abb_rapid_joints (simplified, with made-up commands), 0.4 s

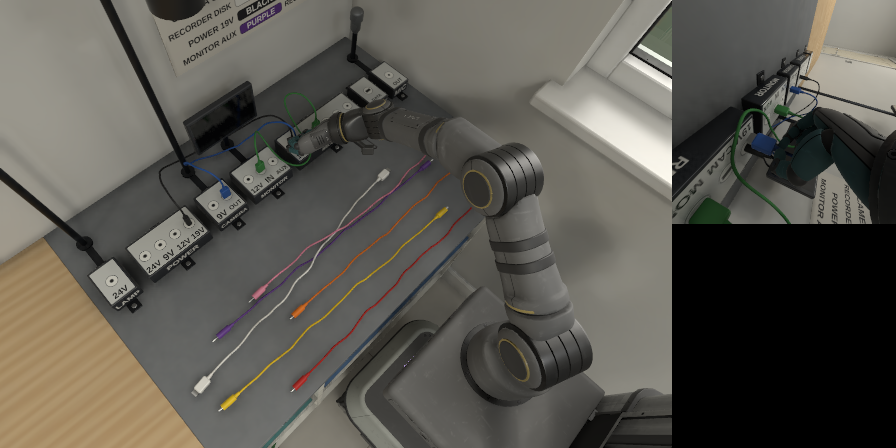R joints 22 49 8 77 -102 -45 -2, 679 -44 882, 81 -4 -58, 5 100 0, 0, tips 14 30 91, 16 44 93, 6 38 52. Torso joints 494. Base. Camera 213 326 1655, 29 -34 -90, -69 -72 5
MoveAbsJ [22.2,49.5,7.8,77.5,-101.5,-44.9,-2.0], v10, fine, tool0;
g_MoveTo 0.0;
Set_thumb [14.4,30.2,91.4];
Set_index [15.7,43.6,92.8];
Set_middle [5.9,37.6,52.4];
Set_torso [493.6];
Set_base [0.0,0.0,0.0];

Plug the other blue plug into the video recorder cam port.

MoveAbsJ [23.3,49.1,6.5,75.8,-103.3,-47.5,0.3], v40, fine, tool0;
g_MoveTo 0.5;
Set_thumb [16.4,43.3,83.5];
Set_index [18.7,30.2,82.9];
Set_middle [5.8,37.6,52.5];
Set_base [0.0,0.1,0.0];
